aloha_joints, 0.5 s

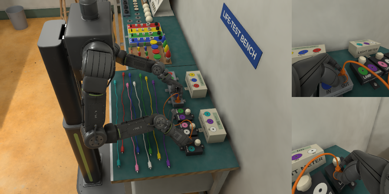R joints -16 13 -13 104 -33 -47 110, 448 -224 50, 58 31 -76, 47 -88 0, 3, tips 14 30 104, 13 53 106, 5 38 53, -9 36 47, -18 35 43. L joints -1 19 -26 94 38 -35 28, 451 55 50, 0 -66 -75, -100 0 0, 4, tips 13 -29 104, 14 -52 106, 5 -38 53, -9 -36 47, -18 -35 42. Torso joints 864. Base. Camera 157 -894 1050, 8 70 -71, 99 -12 0
[-0.015, 0.332, -0.452, 1.641, 0.671, -0.610, 0.488, 0.05, 0.013, -0.029, 0.104, 0.014, -0.052, 0.106, 0.005, -0.038, 0.053, -0.009, -0.036, 0.047, -0.018, -0.035, 0.042, -0.281, 0.227, -0.235, 1.823, -0.569, -0.822, 1.921, 0.04, 0.014, 0.030, 0.104, 0.013, 0.053, 0.106, 0.005, 0.038, 0.053, -0.009, 0.036, 0.047, -0.018, 0.035, 0.043, 0.864, 0.000, 0.000, 0.000]

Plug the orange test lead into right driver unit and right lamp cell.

[-0.043, 0.387, -0.409, 1.767, 0.667, -0.686, 0.532, 0.15, 0.013, -0.023, 0.104, 0.013, -0.058, 0.105, 0.005, -0.037, 0.059, -0.009, -0.035, 0.051, -0.018, -0.034, 0.046, -0.346, 0.267, -0.215, 1.965, -0.512, -0.886, 1.875, 0.11, 0.014, 0.026, 0.104, 0.013, 0.057, 0.105, 0.005, 0.038, 0.053, -0.009, 0.036, 0.047, -0.018, 0.034, 0.043, 0.864, 0.000, 0.000, 0.000]
